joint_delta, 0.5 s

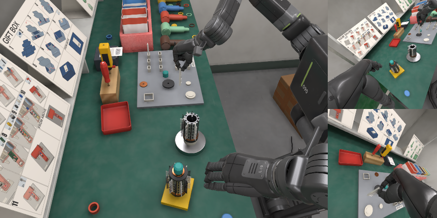R joints 129 34 -116 108 -103 87 -77, 503 -187 215, 7 -5 -100, 83 -56 9, 0, tips 15 40 124, 16 53 125, 6 46 63, -10 42 56, -22 42 50. L joints 94 64 -46 88 102 -100 3, 436 351 333, -9 -15 -98, -86 50 0, 96, tips 15 12 123, 21 -106 124, 4 -106 125, -13 -107 122, -28 -104 102. Torso joints 322. Base. Camera 594 593 840, -1 -67 -74, -100 6 -3

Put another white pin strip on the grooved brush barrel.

R510277564379630610642500t502511496i502489496m500499501r500500501l500500500 L502499500499500498502500 T499 B500500500
